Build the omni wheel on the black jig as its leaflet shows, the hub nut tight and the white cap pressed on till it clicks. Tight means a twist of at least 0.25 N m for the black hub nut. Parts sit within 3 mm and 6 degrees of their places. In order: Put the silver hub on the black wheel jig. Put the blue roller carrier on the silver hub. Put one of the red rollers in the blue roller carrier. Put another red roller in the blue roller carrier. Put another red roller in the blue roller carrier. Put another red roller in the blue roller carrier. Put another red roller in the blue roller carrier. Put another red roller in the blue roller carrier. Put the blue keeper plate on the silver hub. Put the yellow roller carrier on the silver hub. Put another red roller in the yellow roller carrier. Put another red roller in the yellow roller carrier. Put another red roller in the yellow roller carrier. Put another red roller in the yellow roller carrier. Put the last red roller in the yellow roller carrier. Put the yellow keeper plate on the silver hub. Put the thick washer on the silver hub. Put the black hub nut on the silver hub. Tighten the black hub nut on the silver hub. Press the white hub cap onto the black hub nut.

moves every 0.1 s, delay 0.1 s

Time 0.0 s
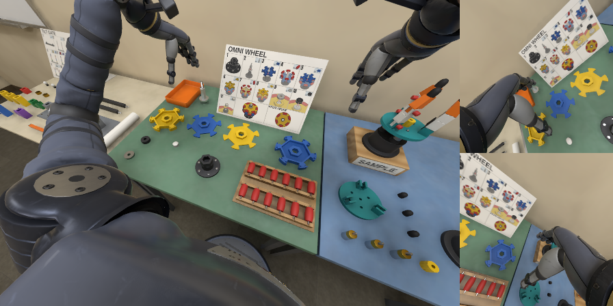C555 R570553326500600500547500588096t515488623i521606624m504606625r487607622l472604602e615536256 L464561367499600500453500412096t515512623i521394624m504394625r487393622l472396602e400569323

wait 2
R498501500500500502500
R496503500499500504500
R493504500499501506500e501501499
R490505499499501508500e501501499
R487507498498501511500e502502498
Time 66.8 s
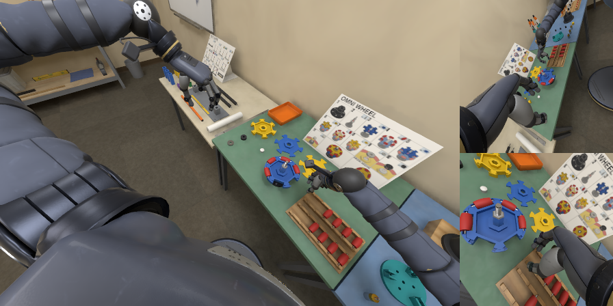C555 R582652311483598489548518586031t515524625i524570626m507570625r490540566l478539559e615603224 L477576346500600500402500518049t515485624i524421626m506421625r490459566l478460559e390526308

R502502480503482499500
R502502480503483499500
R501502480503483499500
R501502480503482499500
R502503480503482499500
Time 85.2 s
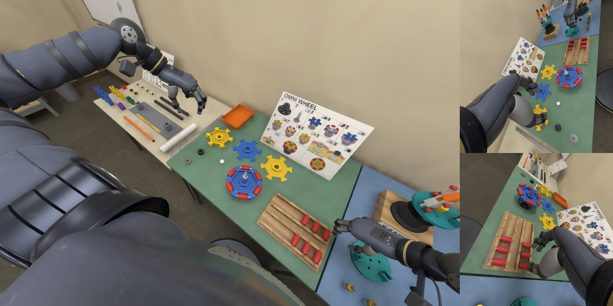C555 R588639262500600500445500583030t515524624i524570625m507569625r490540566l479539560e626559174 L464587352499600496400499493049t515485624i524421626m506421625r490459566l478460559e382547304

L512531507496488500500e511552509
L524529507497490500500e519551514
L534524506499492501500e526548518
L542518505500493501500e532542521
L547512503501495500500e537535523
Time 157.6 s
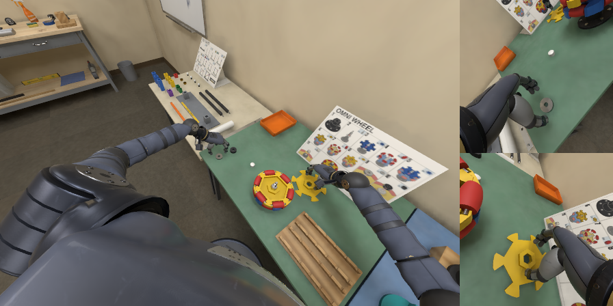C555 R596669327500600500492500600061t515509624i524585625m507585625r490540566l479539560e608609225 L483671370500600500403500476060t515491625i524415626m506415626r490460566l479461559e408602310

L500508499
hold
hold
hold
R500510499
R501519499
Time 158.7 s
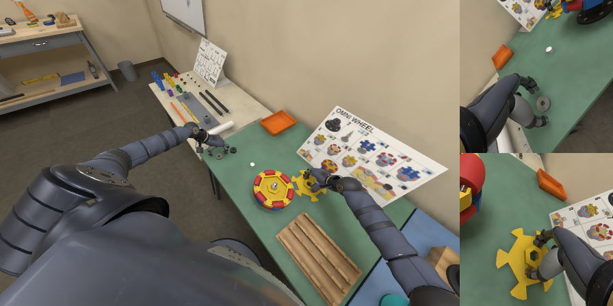C555 R596678327500600500492500600052t515513624i524580625m506580625r490540566l479539560e606612225 L483674370500600500403500476060t515491625i524415626m506415626r490460566l479461559e409604309

Rt501508499i499498499m500498499r500500498l500501498
Rt501517497i499494499m499495498r500500497l500500497
R500498500t502521496i499490499m499491498l501500497
R500486500t501519496r500500497l501501497
R499472500500498500500t502520496i499487498m500488497r500500497l501501498
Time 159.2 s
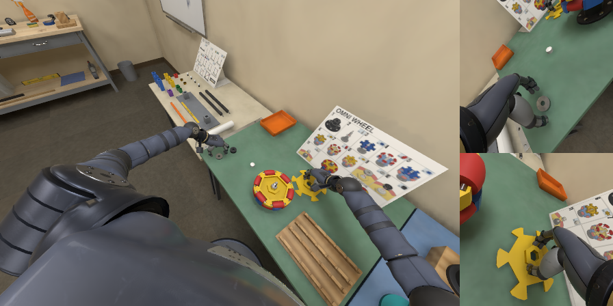C555 R596677327500600500492500600043t515519624i524577626m506577625r490540563l479539557e606612225 L483674370500600500403500476060t515491625i524415626m506415626r490460566l479461559e409604309

R496458499500494500500l500500498
R491450498500491500500r500500497l500500498
R485449496500490501500t501521495l500500498
R479452494500490501500
R473455492500490500500i499489498r500501498l500501498
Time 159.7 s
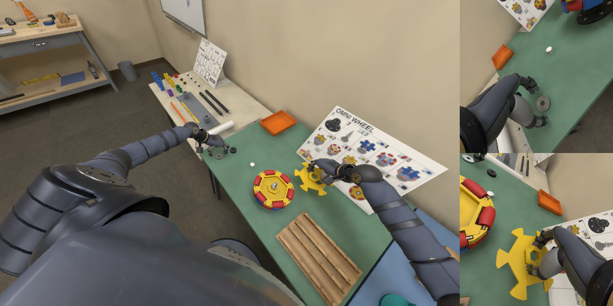C555 R592653325500600500478500598043t515519624i524576625m506576625r490540559l479540553e613605224 L483674370500600500403500476060t515491625i524415626m506415626r490460566l479461559e409604310

R467459491500490500500
R462464489499490500500
R458469488499490500500r499501499l500501499e502493510
R455474488500490501500
R453479487500490501500
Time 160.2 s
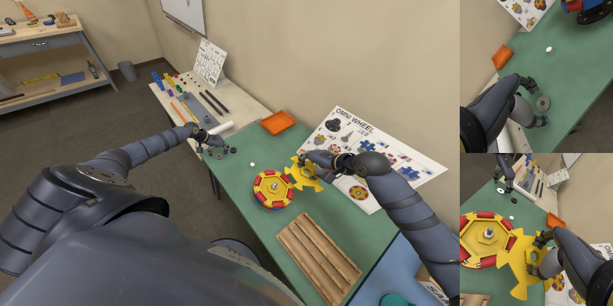C555 R572633320501600500460500592043t515519624i524576625m506576625r490541557l478541551e616600227 L483674370500600500403500476060t515491625i524415626m506415626r490460566l479461559e409604310

R451486486499490500500r500501499
R451493487499490500500
R458505489500491501500
R468515491500492501500
R483519494500495500500
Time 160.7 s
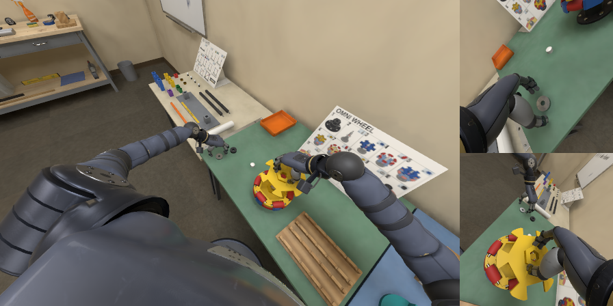C555 R547630313500600500444500583043t515519624i524576625m506576625r490542556l478542551e611603234 L483674370500600500403500476060t515491625i524415626m506415626r490460566l479461559e409604309

R495517498
R500510500
R500503500
hold
hold
R501504499
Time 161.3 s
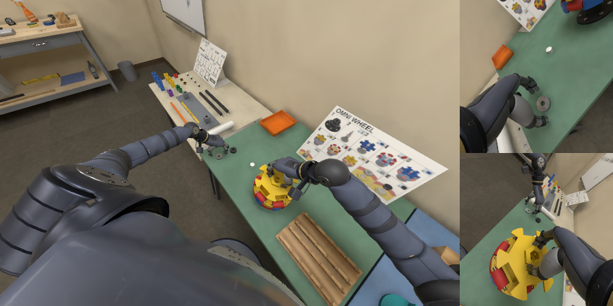C555 R544636312500600500442500581043t515519624i524576625m506576625r490542556l478542551e608606233 L483674370500600500403500476060t515491625i524415626m506415626r490460566l479461559e409604309

R502509499500500501500
R501511500
R501511500
R500513499500501500500
R500515499
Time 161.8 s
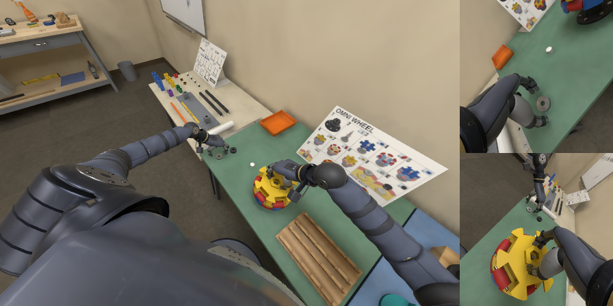C555 R544641312499600500442500581043t515519624i524576625m506576625r490542556l478542551e608608231 L483674370500600500403500476060t515491625i524415626m506415626r490460566l479461559e409604310

R500514500
R500511500
R500506500
R500502500
hold
